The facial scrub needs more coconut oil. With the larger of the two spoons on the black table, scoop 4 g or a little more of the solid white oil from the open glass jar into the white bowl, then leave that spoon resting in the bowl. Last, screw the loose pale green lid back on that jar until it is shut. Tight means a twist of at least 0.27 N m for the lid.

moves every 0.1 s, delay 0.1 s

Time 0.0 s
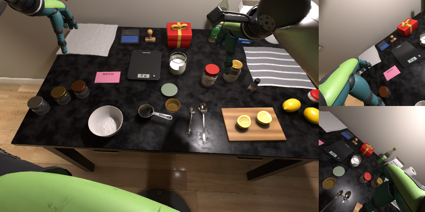C558 R545588348500600500499500600096t515488623i521606624m504606625r487607622l472604602e604576274 L427585366500600500502500400096t515512623i521394624m504394625r487393622l472396602e368569289

hold
Lm500502500
Li498500500m500519499r500511501l500502501
Li496500500m500544485r500542494l502524507
Li495500500m501555462r502564467l506554496
Lm502542456r503551448l507561468
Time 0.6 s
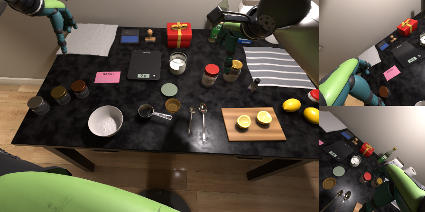C558 R545588348500600500499500600096t515488623i521606624m504606625r487607622l472604602e604576274 L427585366500600500502500400081t515512623i517394624m504438610r488437614l474423609e368569289

Li498500500m502518469r502524456l505539455
Lm501504487r501504479l501511465
Lm500501494l500499483
Li500501500m500500495r500499495
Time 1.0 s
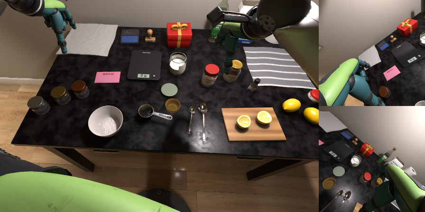C558 R545588348500600500499500600096t515488623i521606624m504606625r487607622l472604602e604576274 L427585366500600500502500400072t515512623i516395624m506456578r490461570l478461563e368569289

R509500495 L512507496499505501500t500494501i500506501l501500497
R524500486 L531517491499512502500t500489501i500511501
R534500481 L543524487499516502500t500488501i499515498e500481509
R536500480 L544527486498517502500t500489499i499514492e507500514
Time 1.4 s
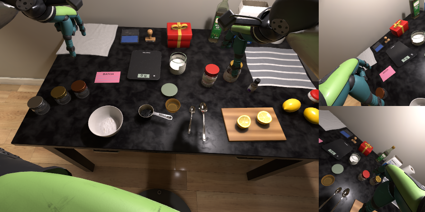C558 R554588343500600500499500600096t515488623i521606624m504606625r487607622l472604602e611577267 L438592362497600499487498401056t515502624i515407625m506456574r490460566l479461560e367564291

R535500480 L544527486498517501500t500489494i500513485
R535500480 L546527486498518501500t500487485i501511485
R535501480 L545527486498518502500t501489484i502510491
R535500480 L545526486498518502500t501492488i502510497
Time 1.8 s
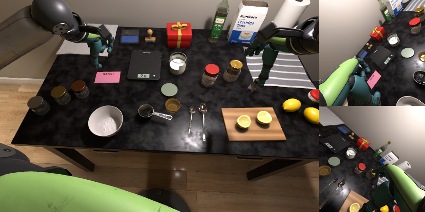C558 R569588335500600500499500600096t515488623i521606624m504606625r487607622l472604602e621578253 L457603356494600497462495408031t516486612i516424608m506456574r490460566l479461560e376578299

R526500485 L546526486497518502500t501490495i501506500
R511500493 L545526486498518502500i500502500
L544527486498517502500t500494498i501507497m500500499r500500499l500500499
L544526486498517502500t500501500i500502500m500501500r500500499
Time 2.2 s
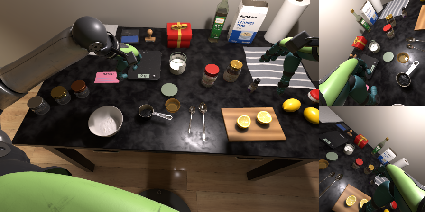C558 R576588330500600500498500600096t515488623i521606624m504606625r487607622l472604602e625577247 L477615350490599496439490422018t517477606i517431607m506456574r490460566l479461560e390592306

L545527485498518502500t500500499i500501500m500501500r500501500
L545527485498518501500t500499500i499499501m500500501r500500501
L545526486498517501500t500492498i501508497m500500498r500500499l500500499
L545526486498517502500t500499500i500499500m500499500r500499500l500500501
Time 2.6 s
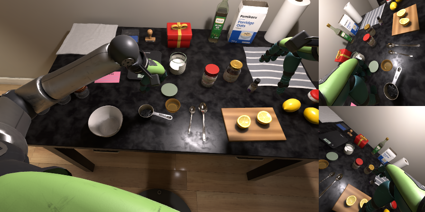C558 R576588330500600500499500600096t515488623i521606624m504606625r487607622l472604602e624577247 L497626343486599496421486441015t517475606i517434607m506457574r490460566l479461559e405601311

L545526485498518502500t501500501
L545526485498518502500t500502501m500500501r500500501
L544526486498517501500
L543527486498517501500
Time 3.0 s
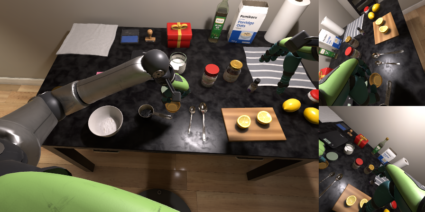C558 R576588330500600500499500600096t515488623i521606624m504606625r487607622l472604602e624577247 L516637337481598497408481465016t517475606i517431607m506457574r490460566l479461560e422608314

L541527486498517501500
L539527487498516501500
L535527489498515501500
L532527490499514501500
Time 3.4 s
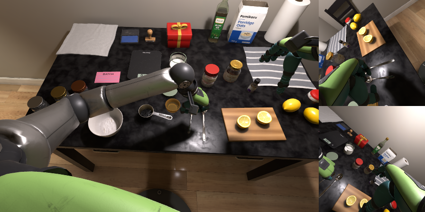C558 R576588330500600500499500600096t515488623i521606624m504606625r487607622l472604602e624577247 L533649331478598499403478489016t517475606i517431607m506457574r490460566l479461560e438611315

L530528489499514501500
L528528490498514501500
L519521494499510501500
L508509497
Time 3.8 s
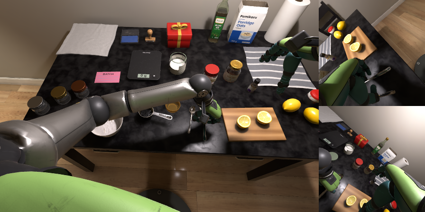C558 R576588330500600500499500600096t515488623i521606624m504606625r487607622l472604602e624577247 L544660328475597502403475508016t517475606i517431607m506457574r490460566l479461560e450612314

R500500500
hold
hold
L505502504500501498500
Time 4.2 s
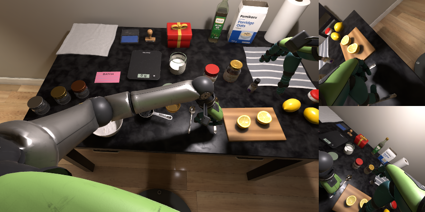C558 R576588331500600500499500600096t515488623i521606624m504606625r487607622l472604602e624577247 L545661327476597502403476508016t517475606i517431607m506457574r490460566l479461560e450612314

L512504509499503495500
L517506512499505493500
L518507513499505493500
L519506512499505493500
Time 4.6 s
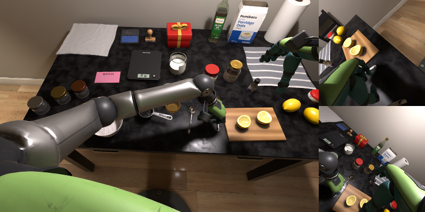C558 R576588330500600500499500600096t515488623i521606624m504606625r487607622l472604602e624577247 L551663332484599502402484515016t517475606i517431607m506457574r490460566l479461560e455612314

L519506513499505493500
L514505510500503494500
hold
L501500500
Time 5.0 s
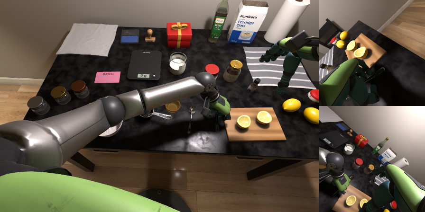C558 R576588330500600500499500600096t515488623i521606624m504606625r487607622l472604602e624577247 L557665336492600502402491520016t517475606i517431607m506457574r490460566l479461560e459611313

L500499500500500500500
L500500500
L502503502499500498500
L504507504499500495500
L505509506499499493500
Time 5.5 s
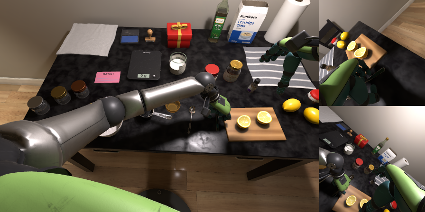C558 R576588331500600500499500600096t515488623i521606624m504606625r487607622l472604602e624577247 L558666336494600501402494520016t517475606i517431607m506457574r490460566l479461560e460612313

L506509507499498492500
L504508505499499494500
hold
L500501500500500499500
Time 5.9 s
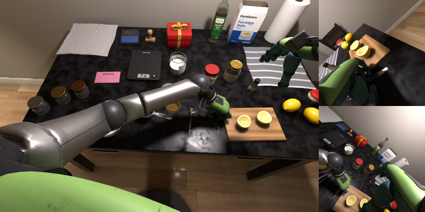C558 R576588330500600500499500600096t515488623i521606624m504606625r487607622l472604602e624577247 L560670338503600499402503518016t517475606i517431607m506457574r490460566l479461560e460614311

hold
hold
hold
L501502500
L501504500
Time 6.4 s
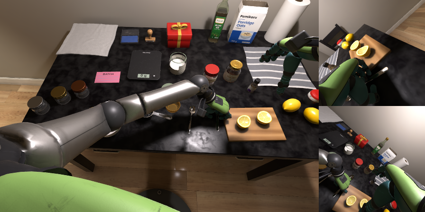C558 R576588330500600500499500600096t515488623i521606624m504606625r487607622l472604602e624577247 L561670338504600499402504518016t517475606i517431607m506457574r490460566l479461560e460614311

L502504500
L501504500
L500500500
hold
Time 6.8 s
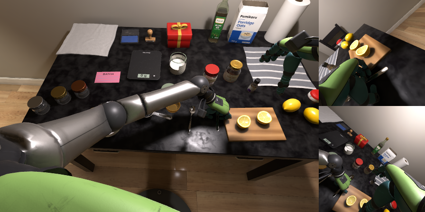C558 R576588331500600500499500600096t515488623i521606624m504606625r487607622l472604602e625577247 L561671338504600499402504518015t517475606i517432607m506457574r490460566l479461560e460614311

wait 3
Li500500501
hold
L498501500499500496500
L495502501499500493500
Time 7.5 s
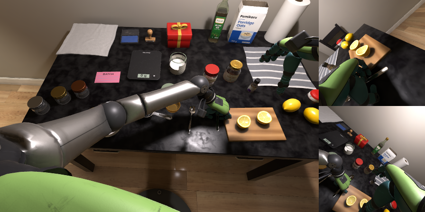C558 R576588330500600500499500600096t515488623i521606624m504606625r487607622l472604602e624577247 L561670338504600499402504518016t517475606i517431608m506457574r490460566l479461560e459614310

L494503501
L496503501500500498500i500500499
L498502501
L497503500
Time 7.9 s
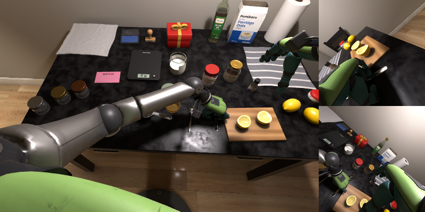C558 R576588331500600500499500600096t515488623i521606624m504606625r487607622l472604602e624577247 L559672339511599498402511518016t517475606i517431608m506457574r490460566l479461560e456616309

L497503500
L497504500
L498504500
L500500500
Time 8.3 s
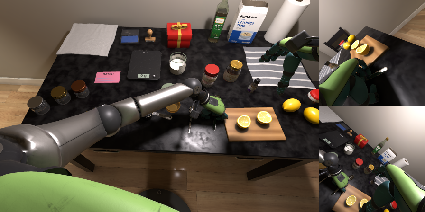C558 R576588331500600500499500600096t515488623i521606624m504606625r487607622l472604602e624577247 L558672339511599498402511518015t517474605i517431607m506457574r490460566l479461560e456616309

hold
Lt501501501
hold
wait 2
L498500501501504504500t500501501
